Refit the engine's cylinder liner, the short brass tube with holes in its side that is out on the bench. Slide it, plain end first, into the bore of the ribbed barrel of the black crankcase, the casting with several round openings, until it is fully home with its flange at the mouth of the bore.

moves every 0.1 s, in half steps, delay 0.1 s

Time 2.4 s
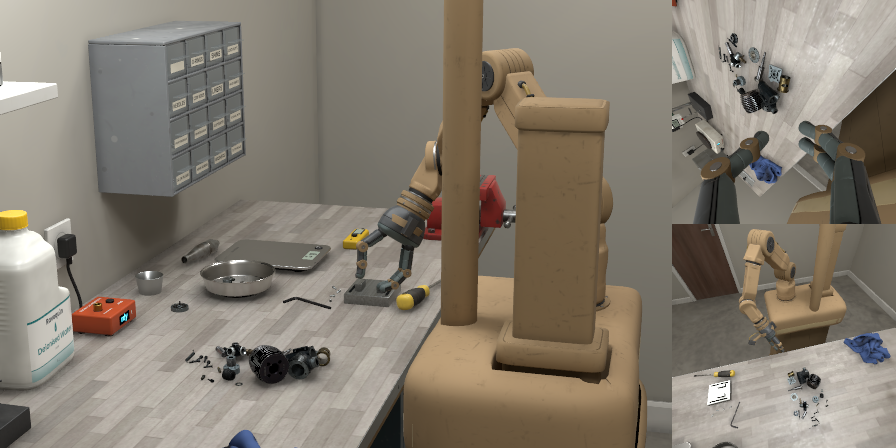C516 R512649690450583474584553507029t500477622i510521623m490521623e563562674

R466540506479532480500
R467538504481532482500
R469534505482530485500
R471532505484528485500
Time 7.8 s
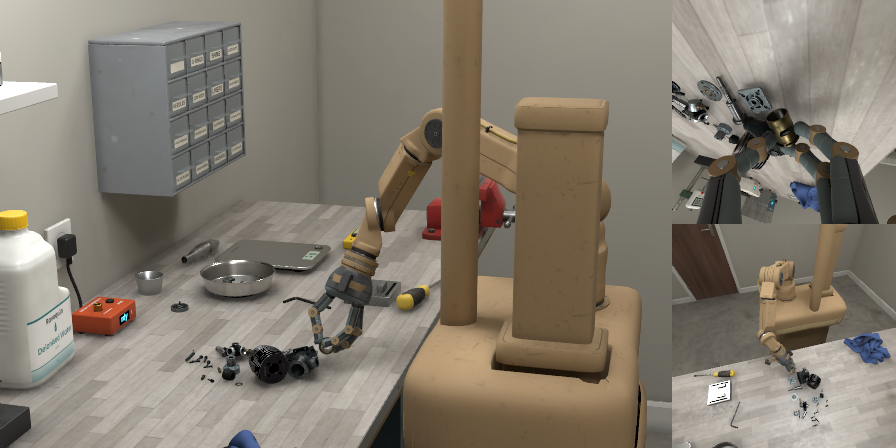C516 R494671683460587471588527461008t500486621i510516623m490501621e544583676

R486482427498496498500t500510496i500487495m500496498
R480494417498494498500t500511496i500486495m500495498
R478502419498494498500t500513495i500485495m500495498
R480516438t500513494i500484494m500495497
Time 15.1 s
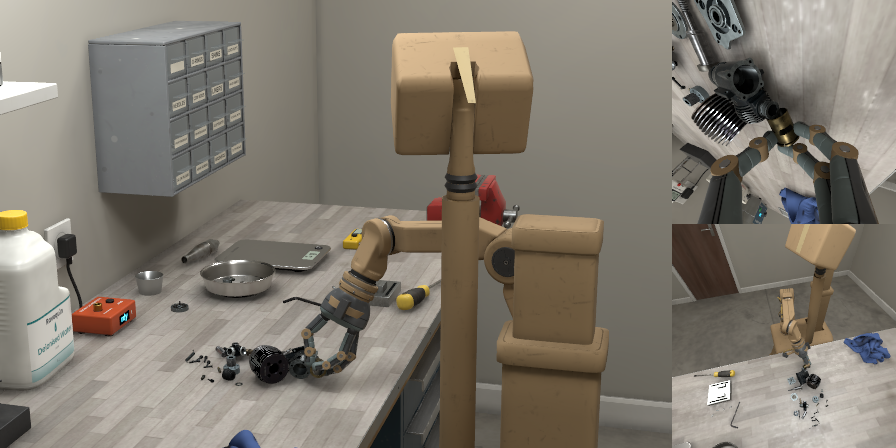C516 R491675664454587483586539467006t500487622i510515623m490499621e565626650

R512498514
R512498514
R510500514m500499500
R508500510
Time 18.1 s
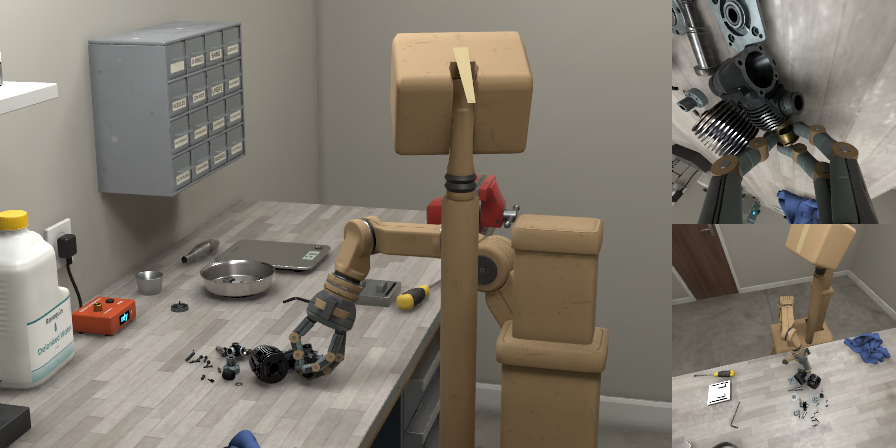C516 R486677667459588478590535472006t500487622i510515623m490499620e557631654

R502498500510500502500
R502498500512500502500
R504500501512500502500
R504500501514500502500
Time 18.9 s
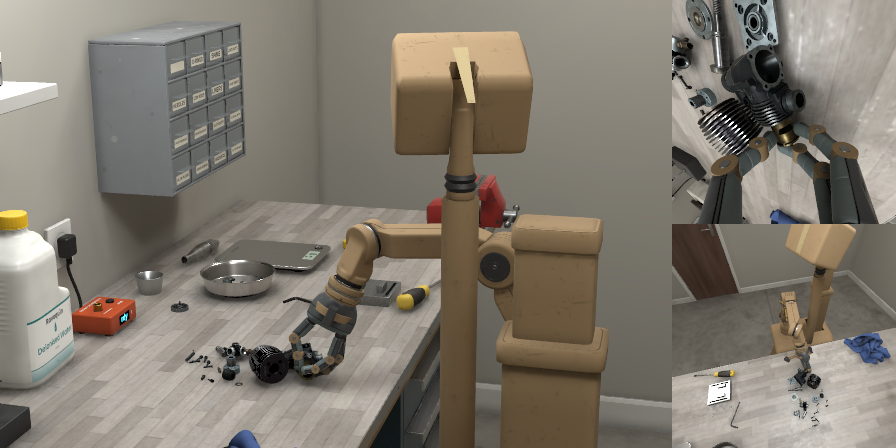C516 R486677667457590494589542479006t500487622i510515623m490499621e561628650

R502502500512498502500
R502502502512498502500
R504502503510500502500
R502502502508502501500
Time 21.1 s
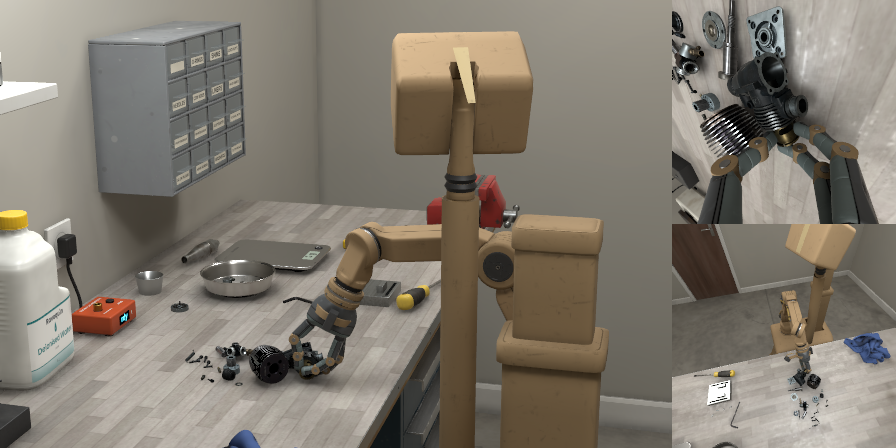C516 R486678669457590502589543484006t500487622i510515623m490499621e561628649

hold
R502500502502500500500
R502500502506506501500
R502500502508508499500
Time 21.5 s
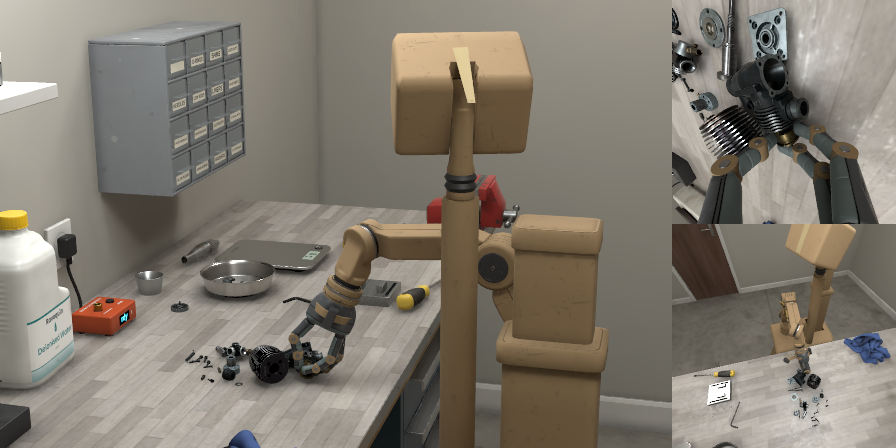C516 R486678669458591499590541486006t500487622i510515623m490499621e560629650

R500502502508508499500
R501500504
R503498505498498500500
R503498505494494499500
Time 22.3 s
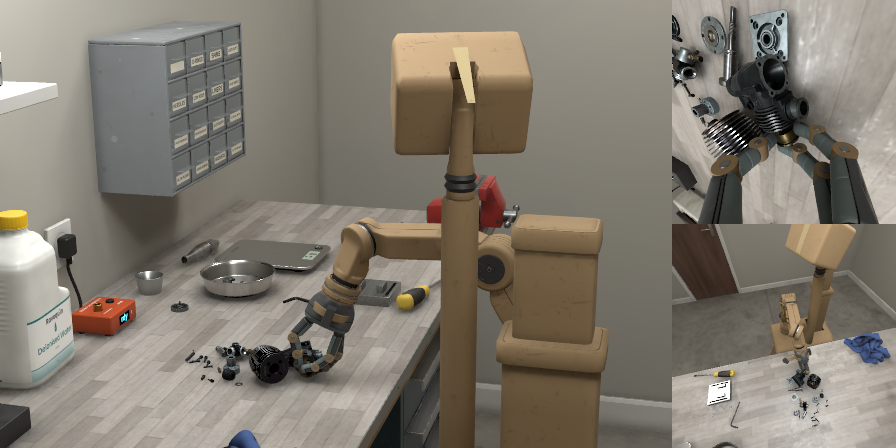C516 R486678671459591499590540485006t500487622i510515623m490499621e559629651

hold
hold
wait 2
R502502500506502501500
R502502500512504502500
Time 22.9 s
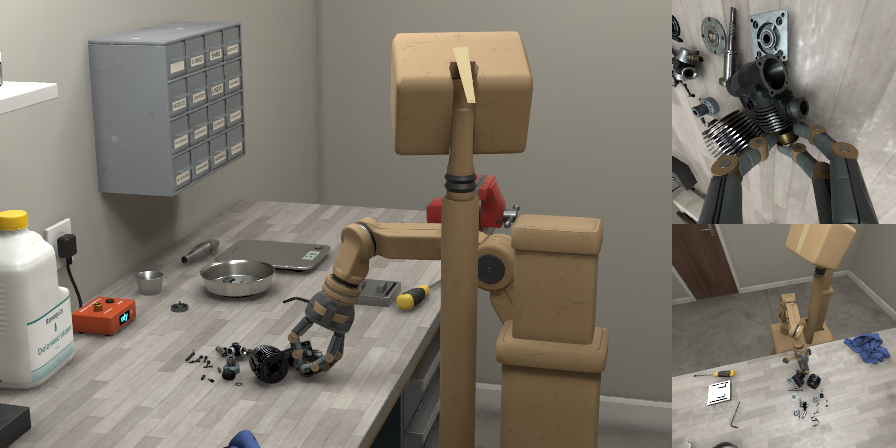C516 R486678671459591499590540485006t500486622i510515623m490499621e559629651

R502500500510504502500
R502500502504506501500
R499500504498504500500
R501500504496500499500
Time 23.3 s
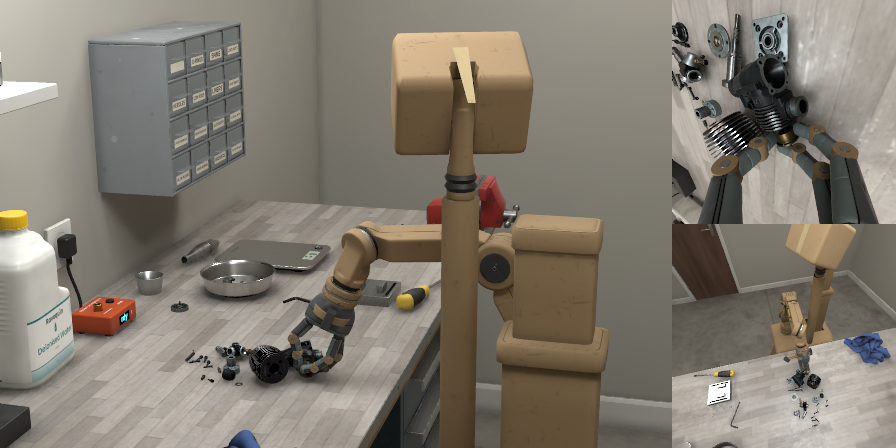C516 R486678671459591506589542484006t500486622i510515623m490499621e560628649

R503498505496496499500
R503498505496494497500
R503500505500494498500
R504500503504496501500
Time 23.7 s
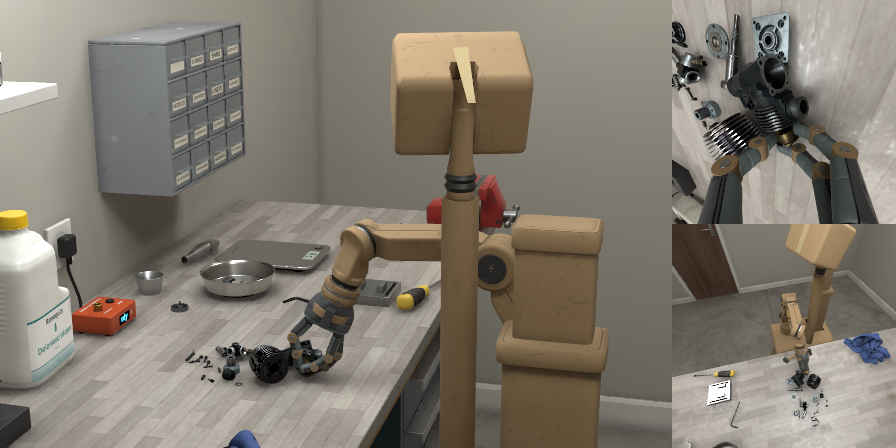C516 R486678671460592503590540485006t500486622i510515623m490499621e559629650

R502500502504500501500
R502500502502504500500
R501500504500504500500
R501498504496502499500
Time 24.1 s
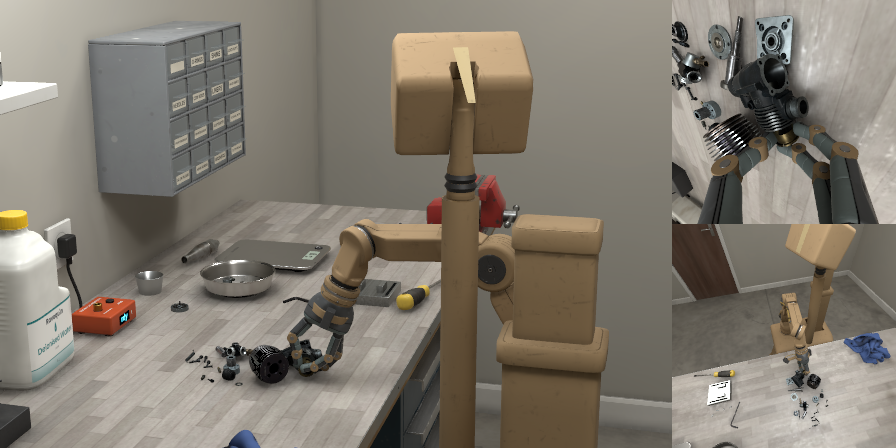C516 R486678672460591505590540486006t500486622i510515623m490498621e559629650

hold
hold
hold
hold
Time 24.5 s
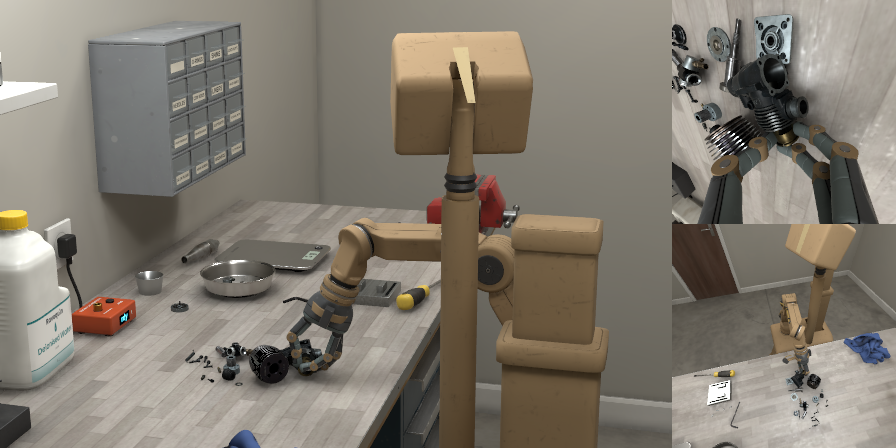C516 R486678672460592504590540485006t500486622i510515623m490498621e558629651

hold
R502498500497500495500
R502498500495502491500
R500498502494502489500
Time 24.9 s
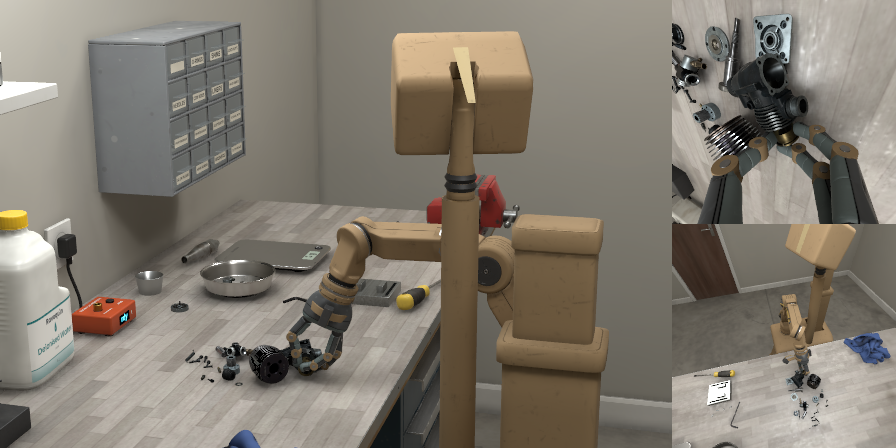C516 R486678672462592503591538484006t500486622i510515623m490498621e557630651

R500498502494502489500
R500498502495502491500
R500500502497502491500
R502500502
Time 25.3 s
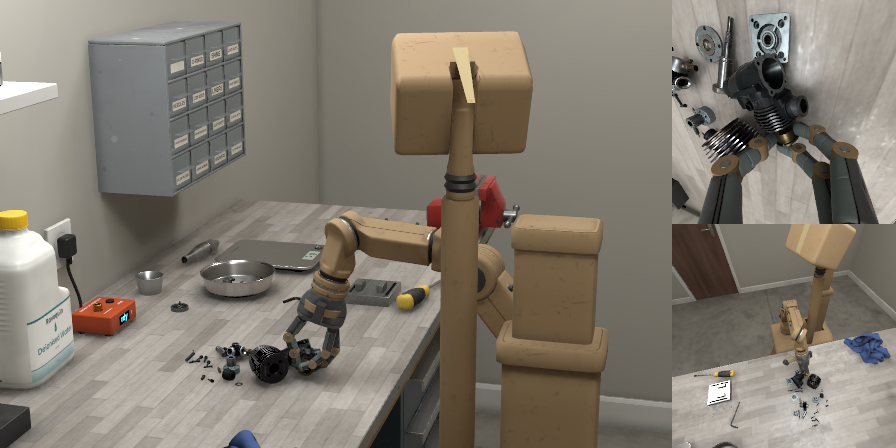C516 R485677672470595500594529481006t500486622i510515623m490498621e552634653

R502498502498500498500
R503498505500500498500
R503500505504500499500
R504500501504500501500
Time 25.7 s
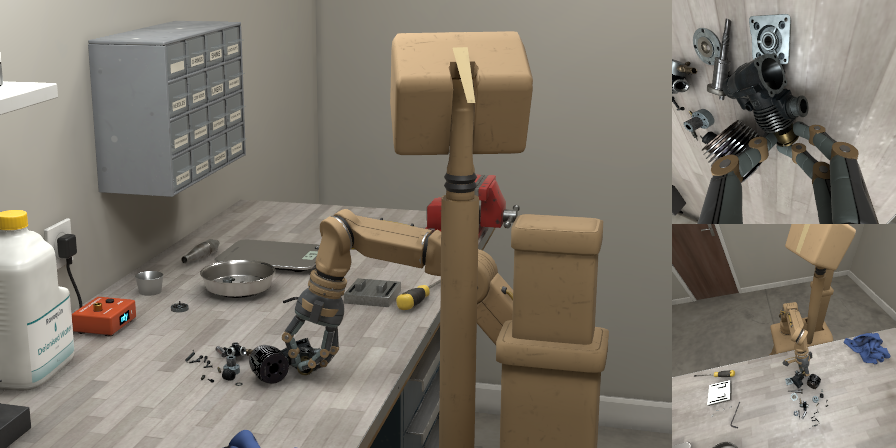C516 R485678673473596500594527481006t500486622i510515623m490499621e549636654

R504500499504498501500
R504500501504498501500
R504500501504498501500
R504500503
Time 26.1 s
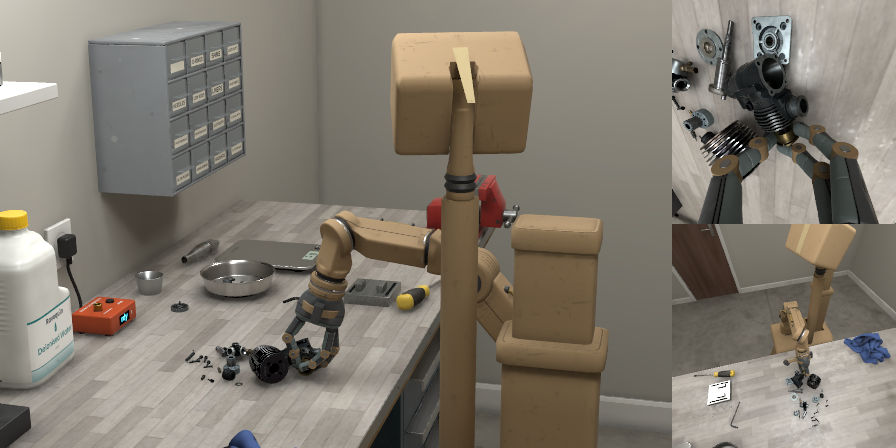C516 R485678673472596503594528483006t500486622i510515623m490498621e550635653

hold
R503498505498500500500
R503498505496502499500
hold
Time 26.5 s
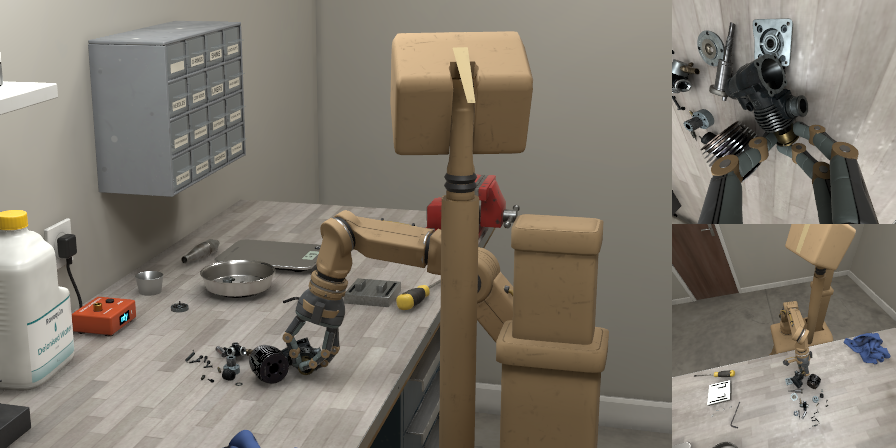C516 R485678673472596503595528483006t500486622i510515623m490498621e550635653

hold
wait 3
R504500501501496508500
R504500501502494514500
R506500499504498515500
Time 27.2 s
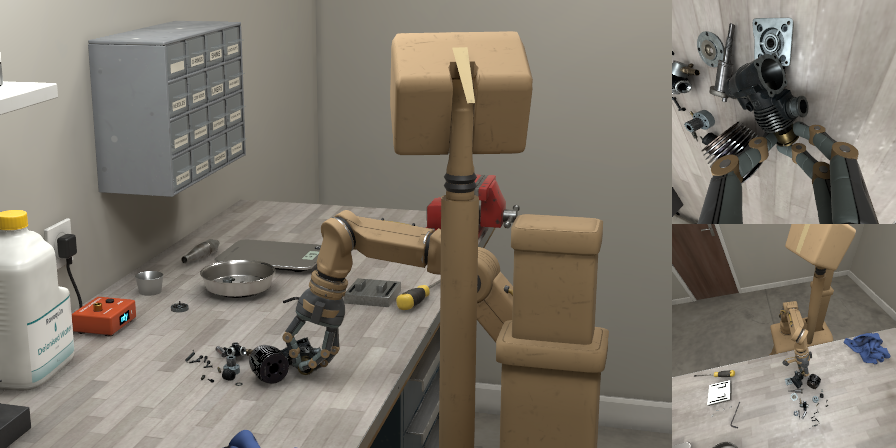C516 R485678673472596502594528482006t500486622i510515623m490498621e551634653

R506502499504500515500
R504502501504500513500
R504500503505502509500
R504500503501500504500
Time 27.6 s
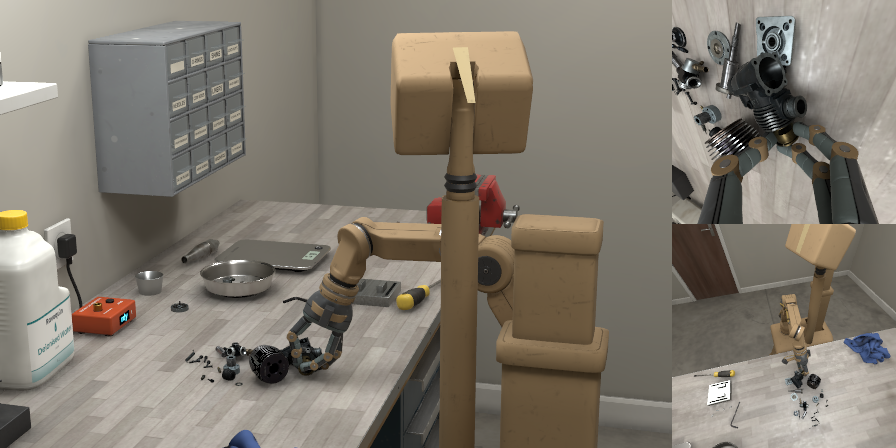C516 R486678673460592504591540485006t500486622i510515623m490498621e558630651

R502500502498498502500
R503498505494494501500
R503498505490492500500
R503498505492492501500
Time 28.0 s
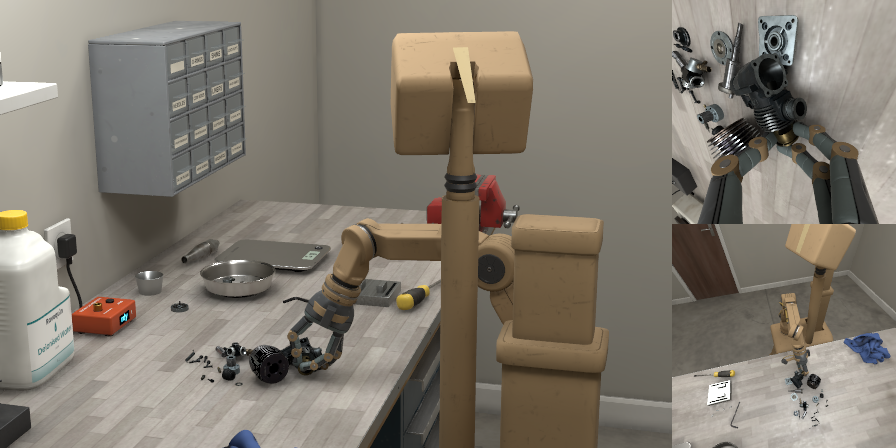C516 R486678673458591502590542486006t500486622i510515623m490498621e559629651

hold
R504500503502502502500
R502500500506506503500
R502500500508508503500
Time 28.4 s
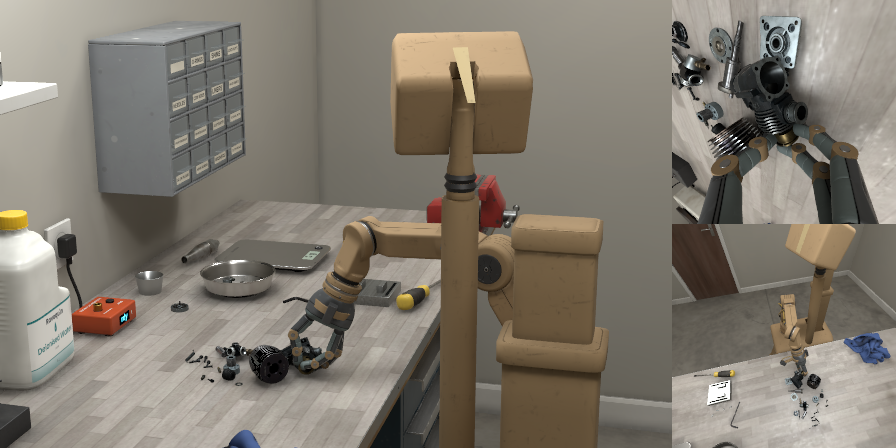C516 R486678674458591498590542487006t500486622i510515623m490498621e559630652

R502500500507506505500
R502500502501502504500
R501498504496498501500
R502500502496496499500
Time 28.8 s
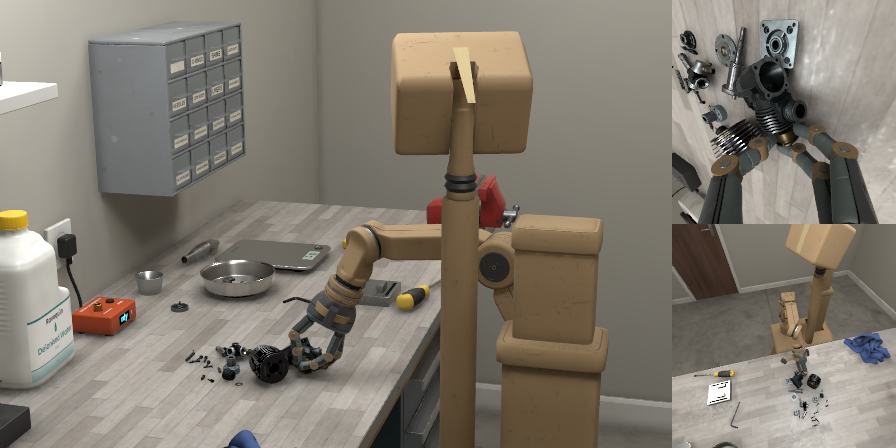C516 R486678674455589504588545486006t500486622i510515623m490498621e561628651

Rt500514493i500482492m500498498
hold
hold
hold
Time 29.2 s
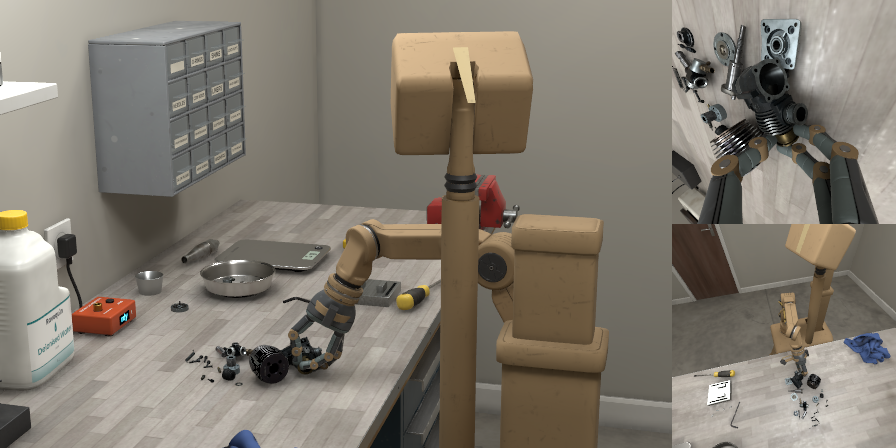C516 R485678674455589501589544487006t500487622i510515623m490498621e560629651

R504498503499498496500
R504498503495498493500
R501498504495498491500
R501498504499500492500
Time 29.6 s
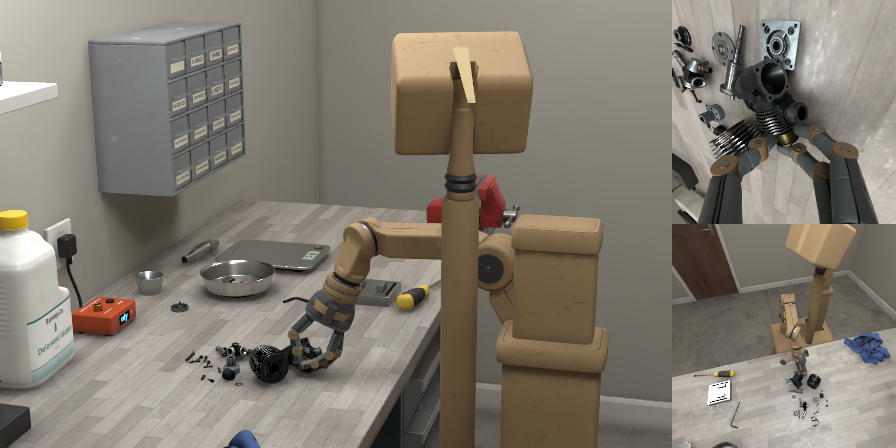C516 R486678674458591500590542487006t500487622i510515623m490499620e558630652

R502500502501502494500
R502500502503502494500
R502500502505504493500
R500498502505504493500
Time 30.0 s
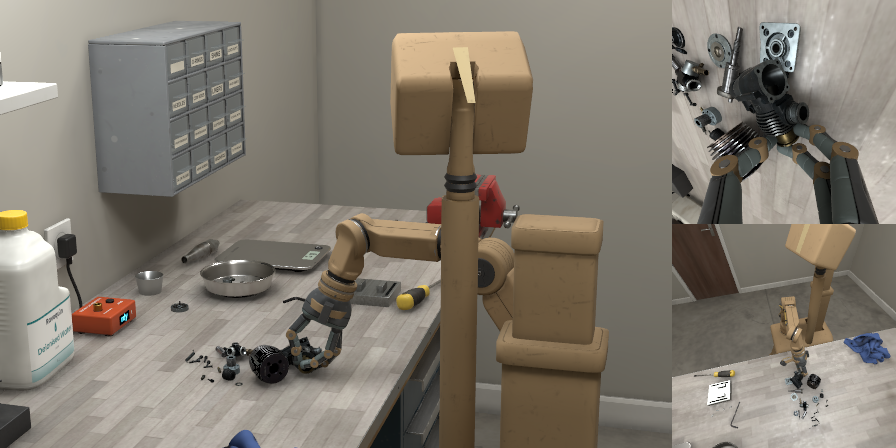C516 R485678675463593500592537486006t500487622i510515623m490499620e555632653

R500498502501502494500
R502500502497500493500
R504500503
hold
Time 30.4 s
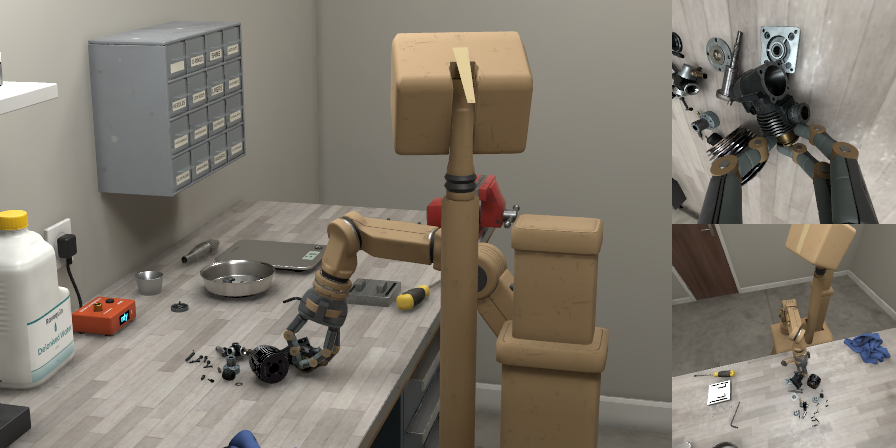C516 R485678675468595503593532485006t500487622i510515623m490499620e552634654

hold
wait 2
Rt500507498i500490497m500499500
Rt500499500i500499500m500499500
Ri500501500m500501500
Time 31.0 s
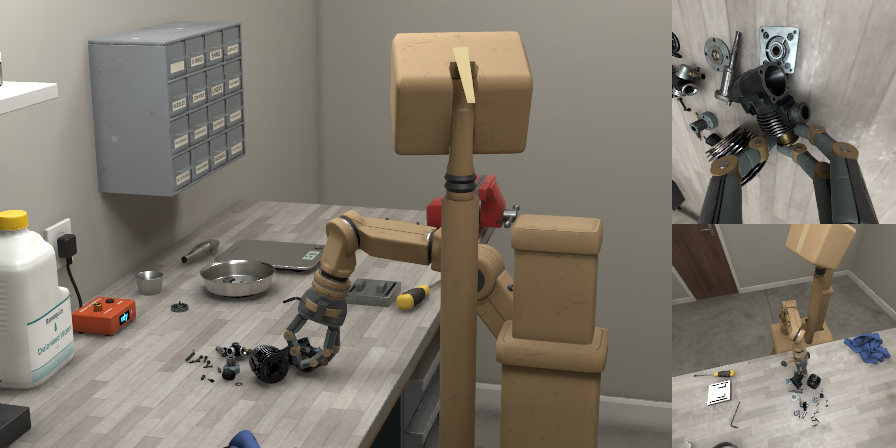C516 R485678675469595502594531485006t500487622i510515623m490499620e552634654

Rt500499500i500502500m500502500
Rt500499500i500502500m500503500
Rt500498500i500503500m500503500
Rt500496500i500504500m500504500
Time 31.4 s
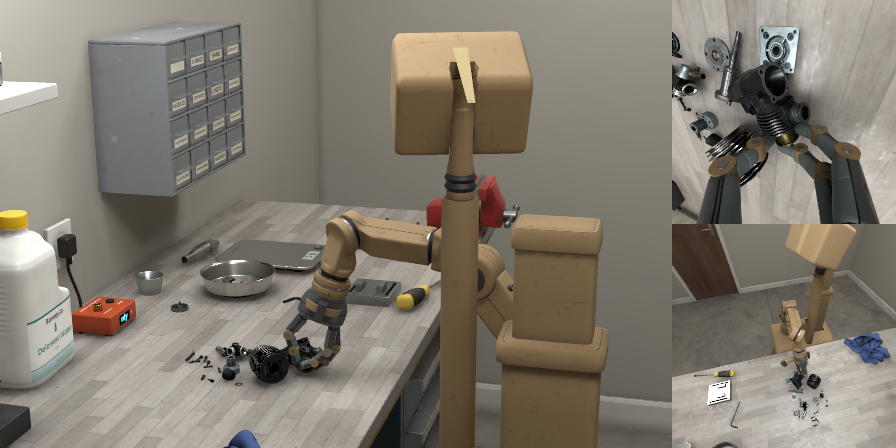C516 R485678675469595502594531485010t500484622i510517623m490500621e552634654

Ri500502500m500503500
Rt500498500i500499500
Ri500497500
R504498501i500496500
R506496501
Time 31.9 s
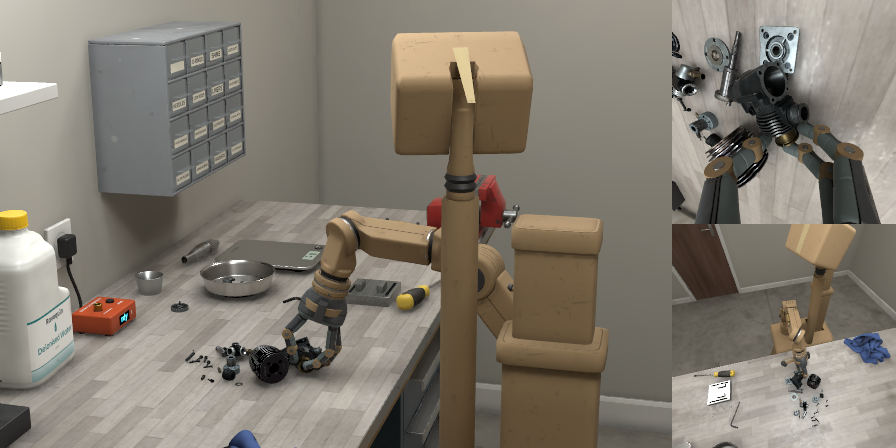C516 R485678675469595502594531485016t500481622i510519623m490504621e552634654

R508492501
R510486500500498500500
R509486493504496501500
R509496483508492501500t500501500m500503501
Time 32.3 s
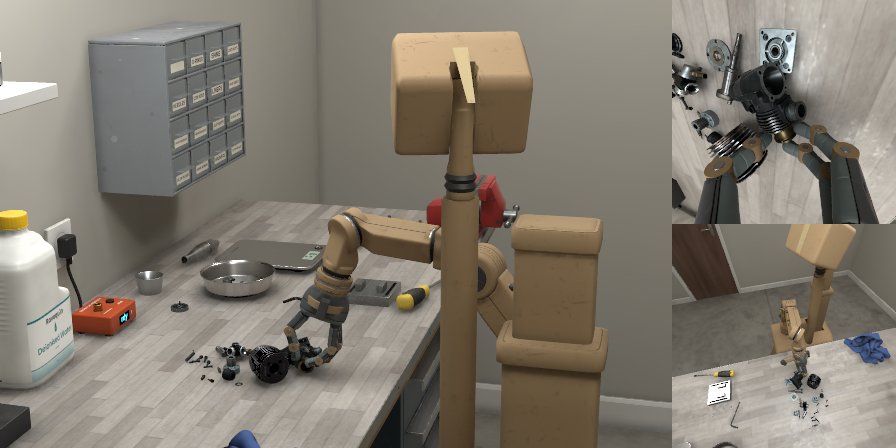C516 R486677675469595502594531486015t500481622i510516623m490504621e553633654

R508504477508490501500i500501500m500511502
R508506479508492501500m500512502
R506506487506494501500
R503502494m500505501
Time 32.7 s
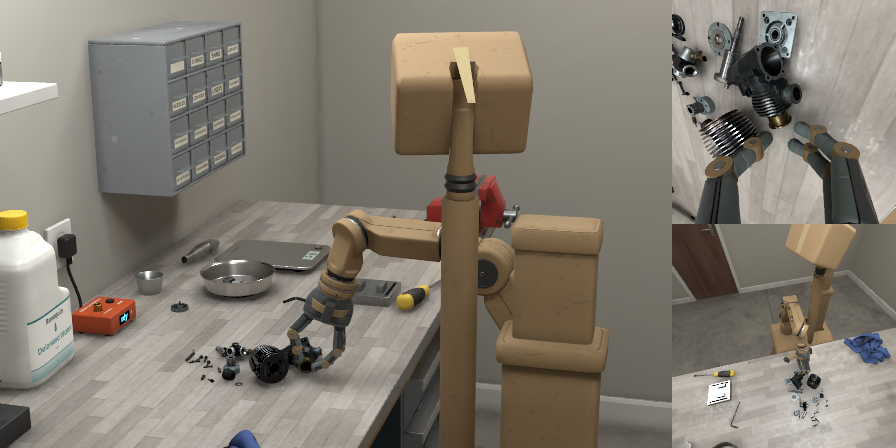C516 R487676671468595505594533493017t500481622i510517623m490510622e556630650

Rm500503500
hold
Rm500501500
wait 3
R500504502t500505500i500495500m500495500
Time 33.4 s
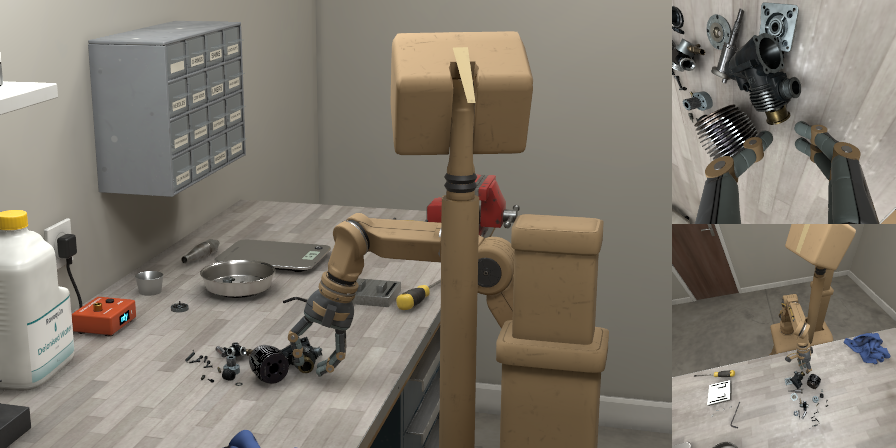C516 R488677670468594506594533495021t500482622i510517623m490517623e557630650

R498508502
R498508502502500500500t500505500i500495500m500495500
R498508502t500501500i500499500m500499500
R500508502t500505498i500496499m500496499
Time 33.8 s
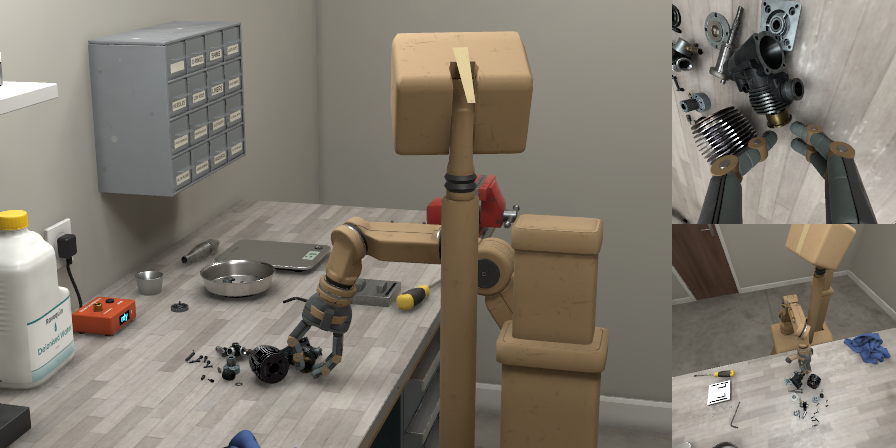C516 R487678670468594507594533495012t500486622i510513623m490513623e556630650

R499508504t500502500i500498500m500498500
R499504506t500503499i500497499m500497499
R501498508t500507497i500494498m500494498
R503498509t500500501i500499500m500499500
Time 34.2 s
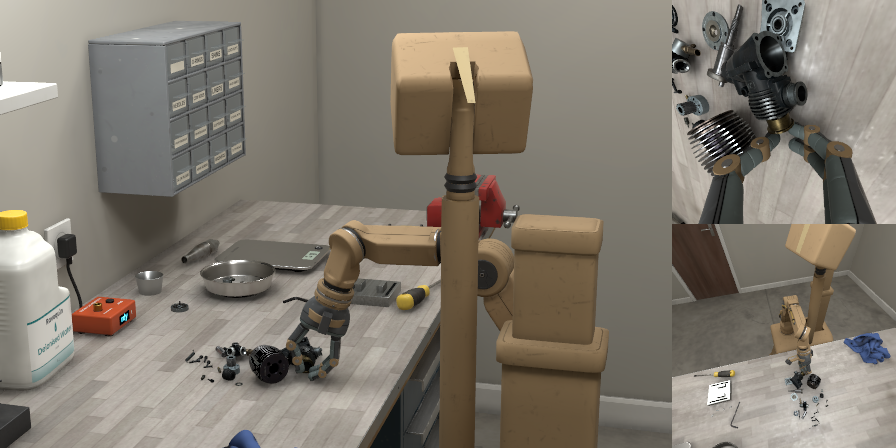C516 R486679671467594507594533495006t500489621i510510623m490510622e555631650

R503498509t500502499i500498499m500498499
Rt500496502i500502501m500502501
Ri500502501m500502501
hold
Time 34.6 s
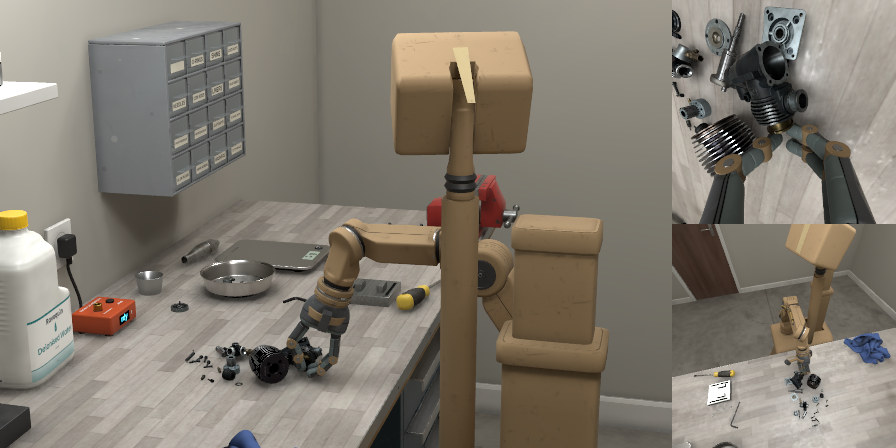C516 R486679672468594507594533495003t500490621i510508622m490509622e555631651

Rt500499501
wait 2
R501498504
R501498506498502498500
R503498507
R503498507
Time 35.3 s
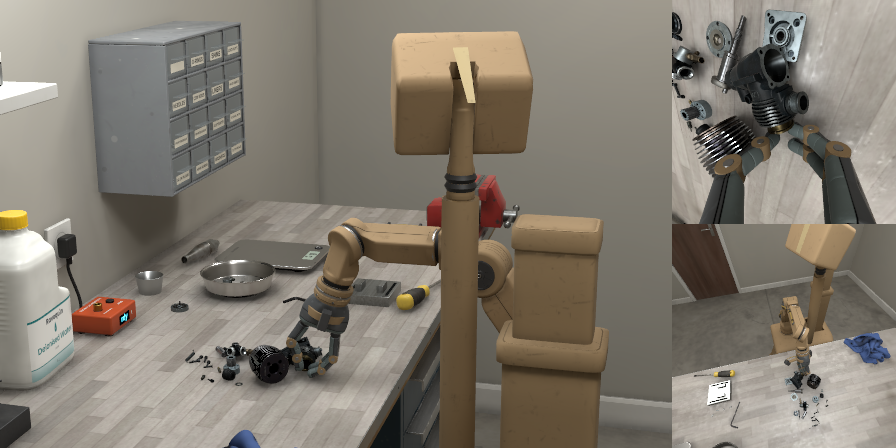C516 R486679673468595507595532495007t500489622i510510623m490510623e554632651

hold
hold
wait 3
R501498504500500502500
R501498506
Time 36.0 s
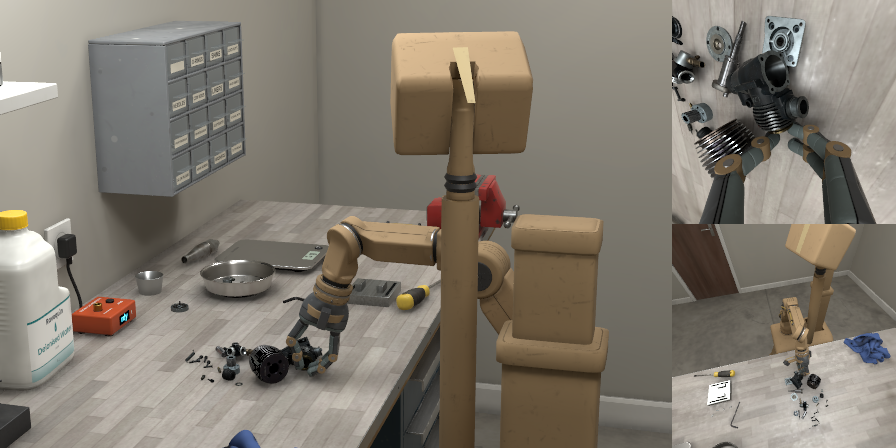C516 R486679673469595507595532494007t500489622i510510623m490510623e554632652

R501498508500498502500
hold
R501498504
hold
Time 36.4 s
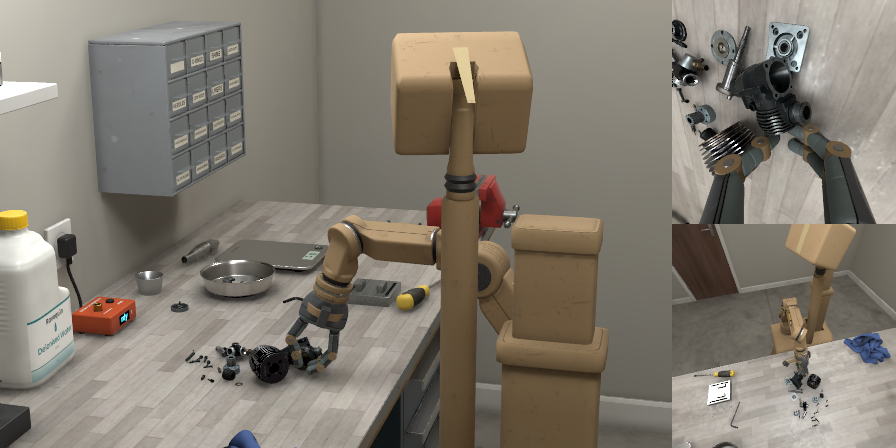C516 R485679674467594506594533495007t500489622i510510623m490510623e554632652

R504500503
hold
hold
R508490487502502500500t500497500i500503500m500503500
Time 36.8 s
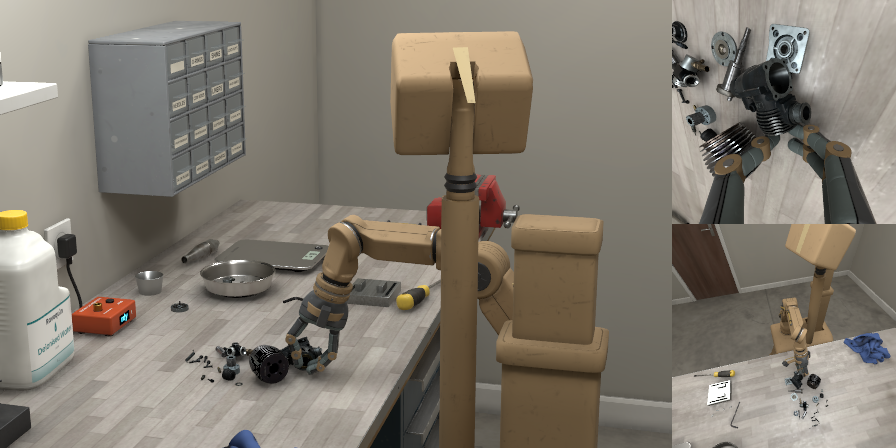C516 R485678675467594506594533495007t500489622i510510623m490510623e554632652

R515480472506502501500t500492500i500510500m500509500
R521468459510502502500t500489500i500512500m500511500
R524462453513504504500i500509500
R521468459513504504500
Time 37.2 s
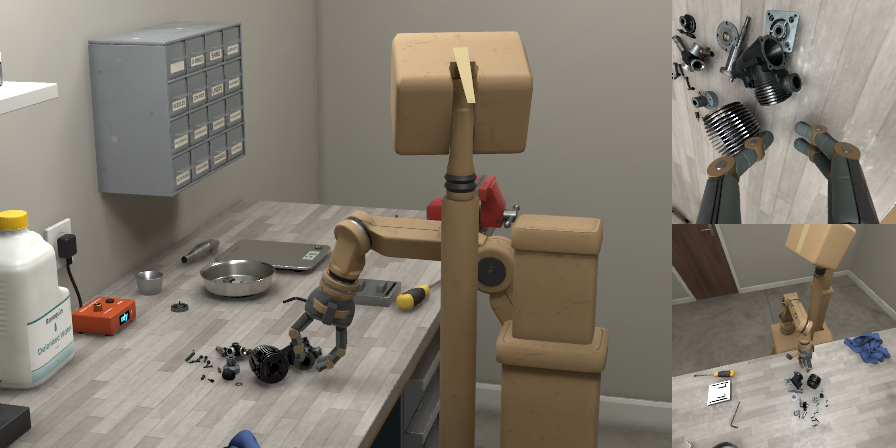C516 R488673668466593513594534495023t500480623i510519623m490518623e558629648

R517478473508504501500
R508488489
R504496499500500500500
hold
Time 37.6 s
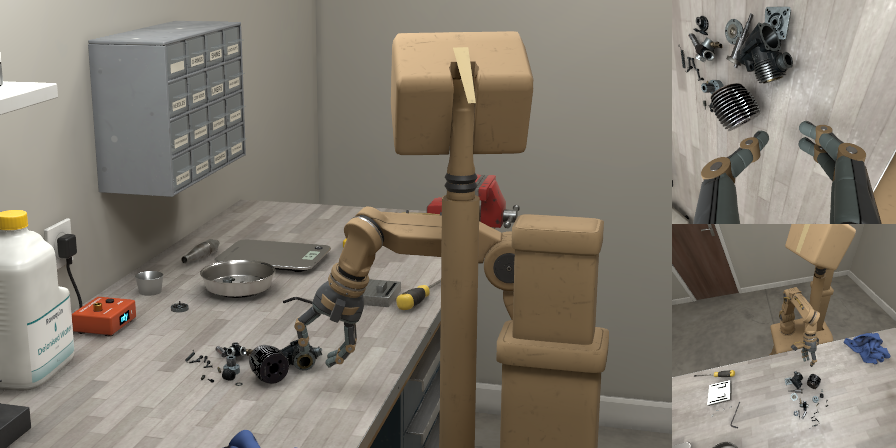C516 R491669663466592518593536495029t500477623i510522623m490521623e563626644

R502500500
hold
hold
hold
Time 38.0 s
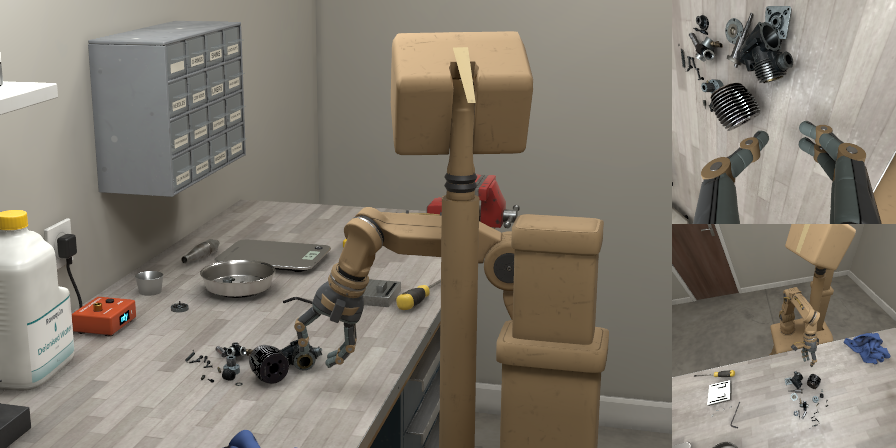C516 R491669663465592518593536495030t500477623i510522623m490521623e563626644

hold
hold
hold
hold
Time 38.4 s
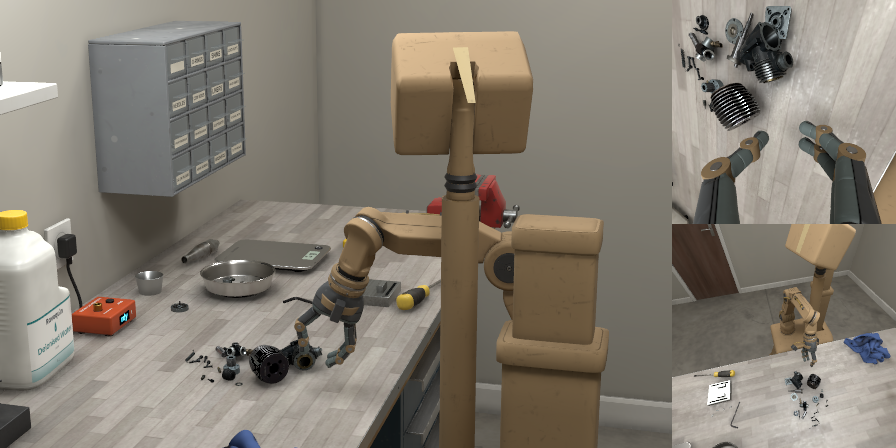C516 R491669663465592518593536495030t500477623i510522623m490521623e563626644

done
